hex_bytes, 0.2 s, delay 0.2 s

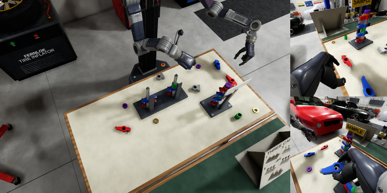R 246 845 712, 28 88 39, 81 0 -58, 18, tips 15 23 124, 15 68 125, 6 45 63, -10 43 56, -22 42 51. L 632 986 842, -45 88 -15, -30 0 95, 30, tips 15 -16 125, 15 -78 126, 6 -44 74, -10 -40 66, -22 -39 60. Base. Camera 1094, -2 87 50, 100 2 0

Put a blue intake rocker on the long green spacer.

702810701665803AEDF75800800800800800800800800800800800800800800800800800800800800800B0B800800800800800800800800800800800800800800800800800800
